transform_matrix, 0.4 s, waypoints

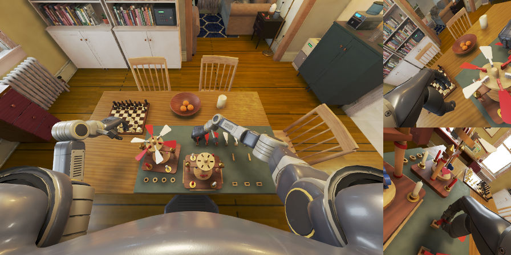R 494 -40 80, -1 2 -100, 1 100 2, 1, tips 15 37 124, 24 52 126, 7 53 125, -10 41 57, -22 41 51. L 414 341 318, 0 0 -100, -98 18 0, 36, tips 15 -21 125, 24 -72 126, 6 -72 125, -10 -40 66, -21 -39 60. Base. Head 0 58. Camera 102 1 872, 53 0 -85, 0 -100 0
right matrix: -1.000 0.011 -0.012 0.494 0.011 1.000 0.024 -0.040 0.012 0.023 -1.000 0.080; gripper: 0.001; thumb: 0.015 0.037 0.124; index: 0.024 0.052 0.126; middle: 0.007 0.053 0.125; ring: -0.010 0.041 0.057; little: -0.022 0.041 0.051
left matrix: -0.179 -0.984 -0.003 0.414 -0.984 0.179 -0.002 0.341 0.003 0.003 -1.000 0.318; gripper: 0.036; thumb: 0.015 -0.021 0.125; index: 0.024 -0.072 0.126; middle: 0.006 -0.072 0.125; ring: -0.010 -0.040 0.066; little: -0.021 -0.039 0.060
base: 0.000 0.000 0.000
head: -0.001 1.012

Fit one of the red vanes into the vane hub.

right matrix: -1.000 -0.020 -0.011 0.489 -0.020 0.999 0.026 -0.040 0.010 0.027 -1.000 0.095; gripper: 0.000; thumb: 0.017 0.053 0.118; index: 0.021 0.043 0.122; middle: 0.006 0.045 0.121; ring: -0.011 0.042 0.056; little: -0.022 0.042 0.051
left matrix: -0.179 -0.984 -0.004 0.414 -0.984 0.179 -0.003 0.341 0.004 0.003 -1.000 0.318; little: -0.022 -0.040 0.059
